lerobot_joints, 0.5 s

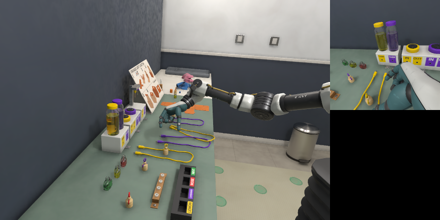R joints 38 53 56 90 -68 -2, 558 -523 106, 19 69 -70, 97 -25 2, 47, tips 15 3 127, 15 86 125, 6 44 74, -10 40 66, -22 39 59. Torso joints 299. Base. Camera 688 446 573, -10 -92 -37, -99 9 5
{"j1.pos": 38.3, "j2.pos": 52.5, "j3.pos": 56.1, "j4.pos": 89.8, "j5.pos": -68.4, "j6.pos": -1.8, "grip.pos": 49, "thumb_x.pos": 15.3, "thumb_y.pos": 2.8, "thumb_z.pos": 126.6, "index_x.pos": 15.0, "index_y.pos": 86.3, "index_z.pos": 125.2, "middle_x.pos": 6.0, "middle_y.pos": 43.6, "middle_z.pos": 74.2, "ring_x.pos": -10.1, "ring_y.pos": 40.3, "ring_z.pos": 65.9, "little_x.pos": -21.6, "little_y.pos": 39.2, "little_z.pos": 59.3, "t1.pos": 299.1, "forward.pos": 0.0, "left.pos": 0.0, "turn_left.pos": 0.0}

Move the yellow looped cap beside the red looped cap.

{"j1.pos": 41.9, "j2.pos": 50.3, "j3.pos": 51.5, "j4.pos": 86.2, "j5.pos": -69.9, "j6.pos": -3.2, "grip.pos": 27, "thumb_x.pos": 15.3, "thumb_y.pos": 16.5, "thumb_z.pos": 124.3, "index_x.pos": 15.5, "index_y.pos": 72.0, "index_z.pos": 124.9, "middle_x.pos": 6.0, "middle_y.pos": 43.6, "middle_z.pos": 74.1, "ring_x.pos": -10.2, "ring_y.pos": 40.4, "ring_z.pos": 65.7, "little_x.pos": -21.3, "little_y.pos": 39.2, "little_z.pos": 59.9, "t1.pos": 299.2, "forward.pos": 0.1, "left.pos": 0.0, "turn_left.pos": 0.0}
